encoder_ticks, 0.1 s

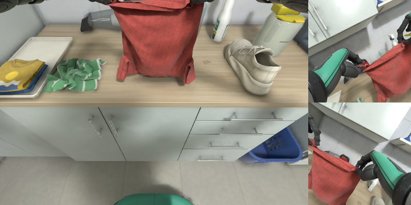R joints 95 64 -72 132 38 -55 73, 525 -94 1171, 56 32 -76, 77 14 63, 0, tips 17 43 122, 23 58 125, 6 56 124, -10 43 56, -22 42 51. L joints 89 66 -64 132 39 -54 71, 523 106 1171, 56 -33 -76, -77 13 -62, 0, tips 16 -42 123, 24 -53 125, 5 -51 124, -10 -43 56, -22 -42 51. Torso joints 247. Base. Head 0 46. Camera 132 0 1292, 60 0 -80, 0 -100 0
3134,2776,1234,3548,2481,1422,2880,0,17,43,122,23,58,125,6,56,124,-10,43,56,-22,42,51,3057,2797,1315,3555,2497,1430,2850,0,16,-42,123,24,-53,125,5,-51,124,-10,-43,56,-22,-42,51,247,0,0,2048,2049,2570

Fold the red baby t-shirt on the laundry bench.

3144,2801,1249,3566,2496,1437,2868,0,17,55,117,22,48,122,5,49,121,-11,43,55,-22,42,51,3068,2807,1329,3572,2505,1432,2846,0,17,-57,117,22,-44,121,5,-45,120,-10,-43,56,-21,-42,51,248,0,0,2048,2049,2570
